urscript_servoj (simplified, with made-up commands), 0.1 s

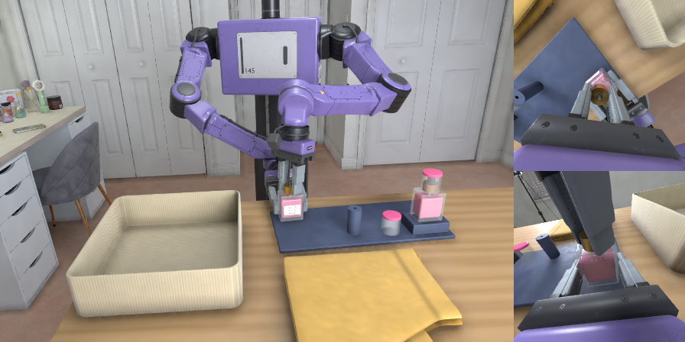R joints 63 0 69 74 -40 72 91, 567 142 39, 91 33 -25, 34 -94 0, 62. L joints 60 32 117 86 -81 -112 -129, 570 143 94, 9 -5 -99, -52 -86 0, 31. Torso joints 792. Camera 1398 271 491, -89 -23 -39, -23 97 -4
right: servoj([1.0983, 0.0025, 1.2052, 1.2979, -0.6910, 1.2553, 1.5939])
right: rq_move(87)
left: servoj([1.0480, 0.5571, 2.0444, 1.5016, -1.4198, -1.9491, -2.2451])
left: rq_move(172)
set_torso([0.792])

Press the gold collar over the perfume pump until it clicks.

right: servoj([1.0990, 0.0017, 1.2066, 1.2966, -0.6852, 1.2524, 1.5907])
right: rq_move(114)
left: servoj([1.0356, 0.5521, 2.0382, 1.4832, -1.4357, -1.9281, -2.2654])
left: rq_move(255)
